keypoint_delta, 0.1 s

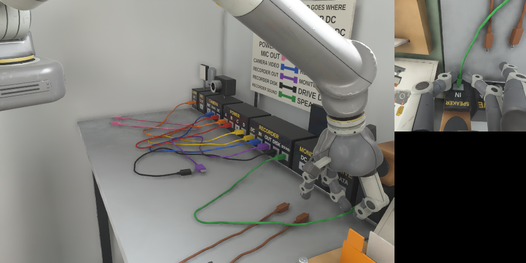R 301 362 580, 25 96 12, -44 1 90, 11, tips 0 -19 175, 30 95 176, 0 15 177, -30 96 176. Base. Camera 1267, 0 34 94, 100 0 0

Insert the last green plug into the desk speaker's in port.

R490505494511494512516494504t500502500i500500500m500500500r500500500 B500500500
